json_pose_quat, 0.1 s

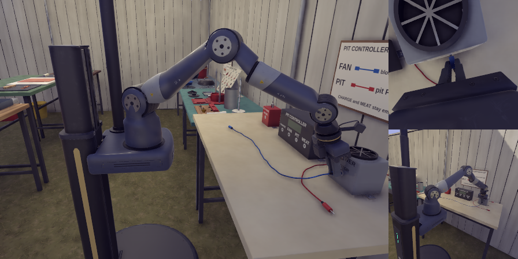R 680 -273 54, 37 0 -93, 1 -100 0, 11. Base. Camera 156 -885 438, 11 93 -35, 99 -11 1
{"arm": {"position": [0.680, -0.273, 0.054], "rotation": [0.002, -0.982, -0.003, -0.186], "gripper": 0.011}, "base": [0.000, 0.000, 0.000]}

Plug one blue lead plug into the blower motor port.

{"arm": {"position": [0.691, -0.273, 0.054], "rotation": [0.001, -0.981, -0.003, -0.193], "gripper": 0.000}}
